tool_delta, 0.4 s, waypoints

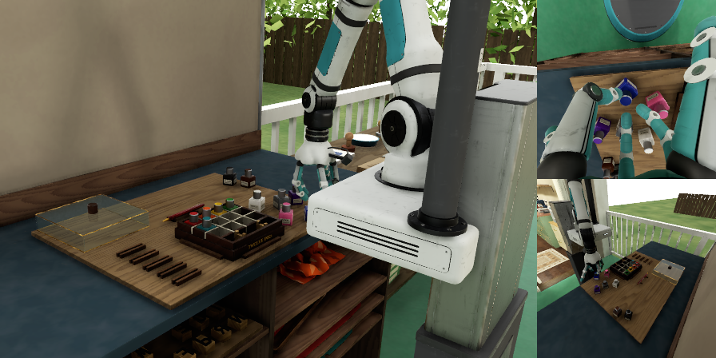R 135 473 1295, 0 100 0, -99 0 12, 32, tips 0 -24 147, 113 -36 129, 14 20 147, -14 19 147, -113 -37 129. Base. Camera 560, 1 32 95, 100 -4 0

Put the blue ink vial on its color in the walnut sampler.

R499501521500500500501t500501500i500500501m500500500r500500500l501500501 B500500500
